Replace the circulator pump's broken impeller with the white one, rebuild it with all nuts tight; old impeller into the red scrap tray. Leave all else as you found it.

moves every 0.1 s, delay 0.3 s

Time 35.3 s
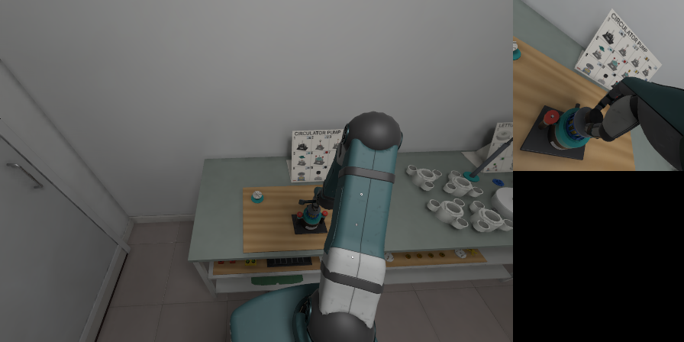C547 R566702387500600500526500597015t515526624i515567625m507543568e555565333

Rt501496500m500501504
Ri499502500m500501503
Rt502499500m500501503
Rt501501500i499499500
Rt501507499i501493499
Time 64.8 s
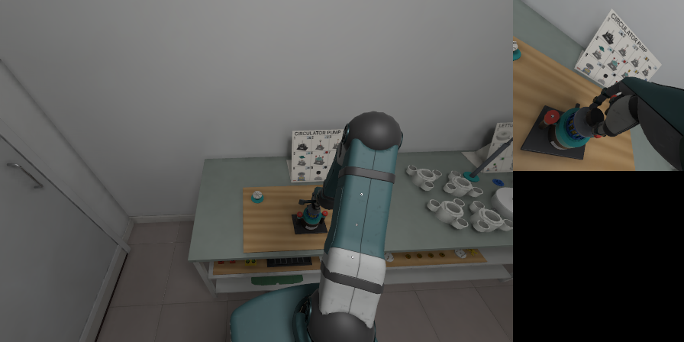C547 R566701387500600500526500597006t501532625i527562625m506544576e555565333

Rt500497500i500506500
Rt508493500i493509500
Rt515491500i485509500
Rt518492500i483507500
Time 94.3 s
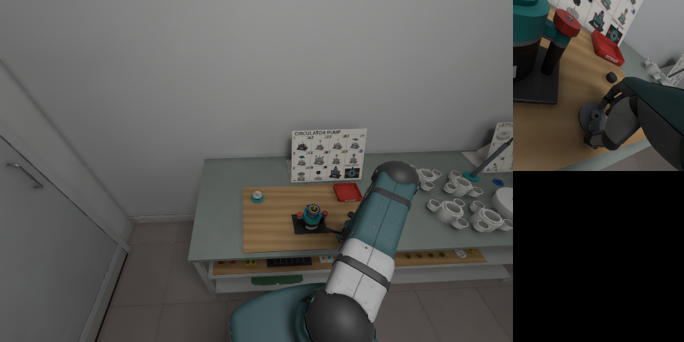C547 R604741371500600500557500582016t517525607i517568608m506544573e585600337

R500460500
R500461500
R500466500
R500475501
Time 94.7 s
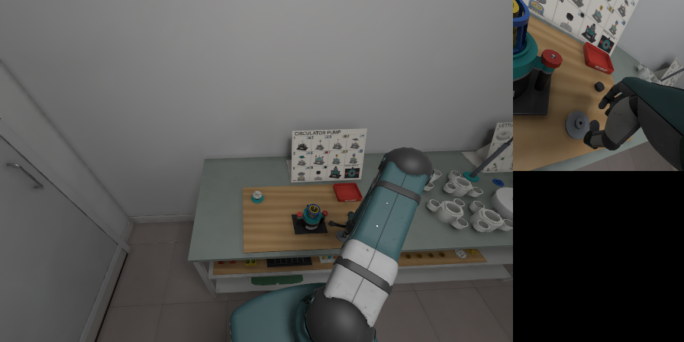C547 R604725371500600500557500582016t517525607i517568608m506544574e583586333

R500486501
R500494500
hold
hold
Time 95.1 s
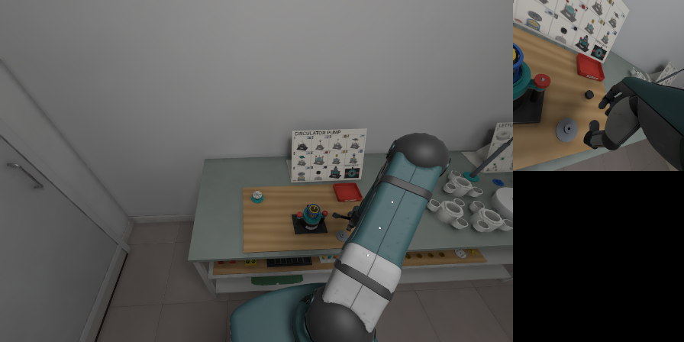C547 R604711371500600500557500582016t517525607i517568608m506544574e579573328

hold
Rt500500501i500501502m500500501
Rt501494509i500509511m499501512
Rt502481517i501523517m498514535
Rt501469516i504532514m499537547
Rt499469508i505524506m501558538
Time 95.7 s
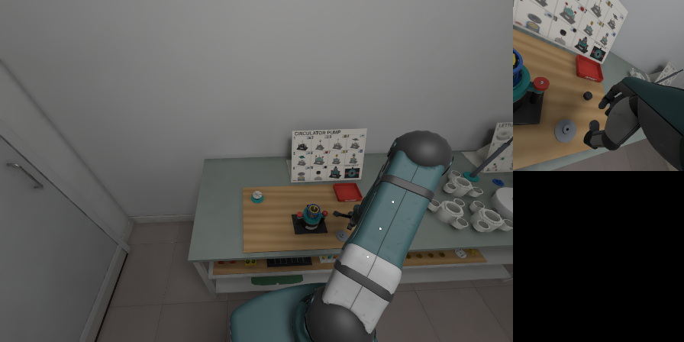C547 R604710371500600500557500582016t517525607i517569608m506544574e579571327

Rt497480500i506511500m502549518
Ri504505499m502531503
hold
Rm500504499
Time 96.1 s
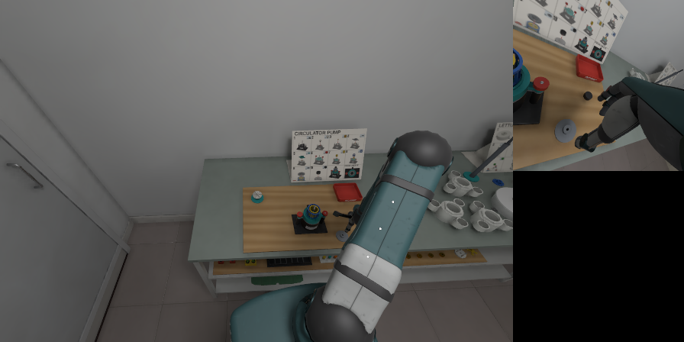C547 R604710371500600500557500582077t518496625i520601626m505576623e579571327

R500495501t499511501i500488501m500489499
R498487501i500485501
R490480504500498500500t500513501m500489500
R479476509500495500500t500504500i500497500m500495500
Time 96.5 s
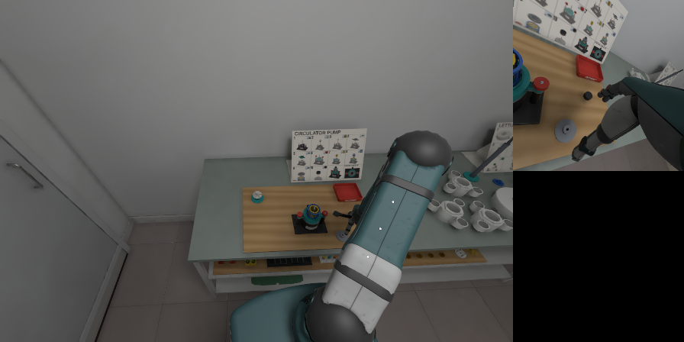C547 R604710371500600500557500582096t516488623i524605624m507606626e579571327

R468478514500492500500m500499500
R461483518500490500500t500504500i500497500m500497500
R456490520500488500500t500502500i500499500
R454495521500488500500t500504500
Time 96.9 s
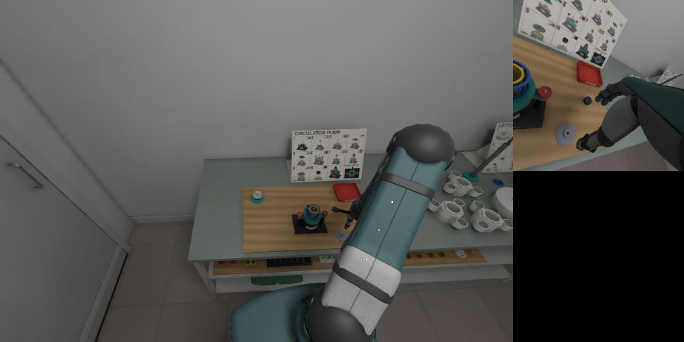C547 R600702373500600500554500584076t515501625i524591625m507594625e574565325

R455499520500489500500t500499500m500499500
R457500519500490501500t499500500
R464500516500491501500t500499500
R473500511500494500500
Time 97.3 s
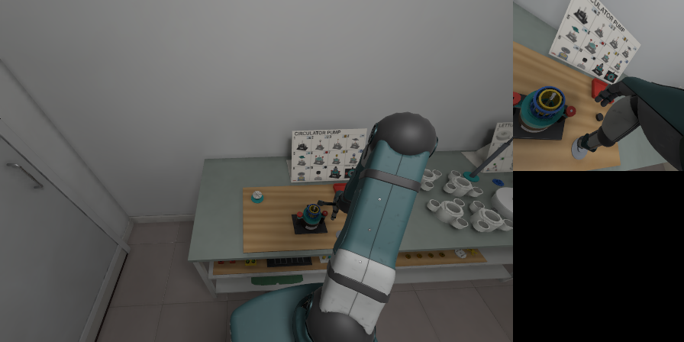C547 R583697380501600500539500592072t515503625i524590626m507591625e563561327

R483500507500496500500
hold
hold
hold
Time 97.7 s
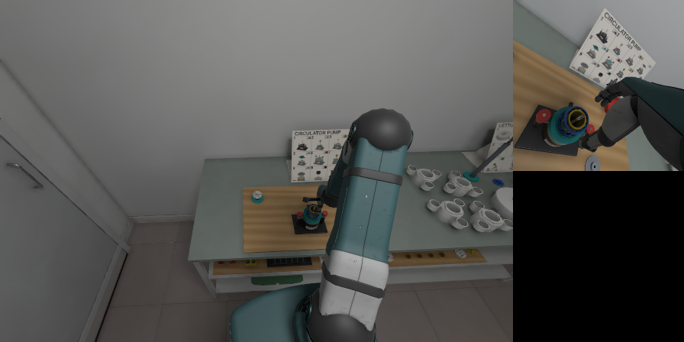C547 R569697387501600500528500596073t515503625i524590626m507591625e556561330

hold
hold
R499509500
R499518500
R500525500
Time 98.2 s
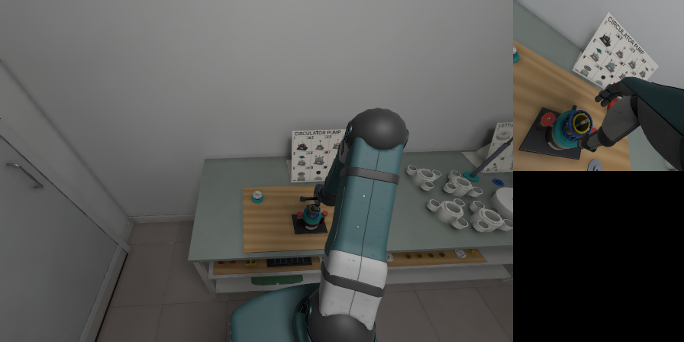C547 R567697387500600500526500597073t515503625i524590626m507591625e555561330

R500527500
R500522499
R500515500
R500507500
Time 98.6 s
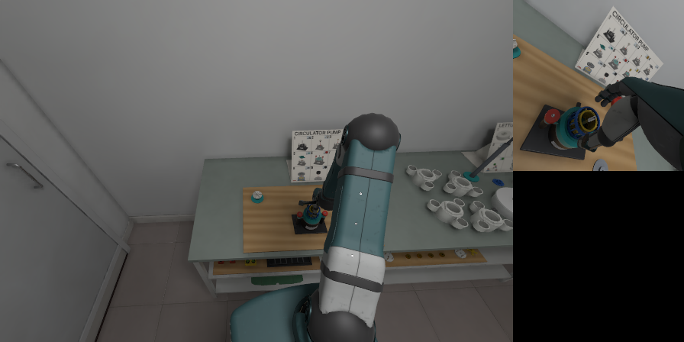C547 R566705387500600499526500597073t515503625i524590626m507591625e556567334

hold
R500500500
hold
Rt500504500i500496500m500495500
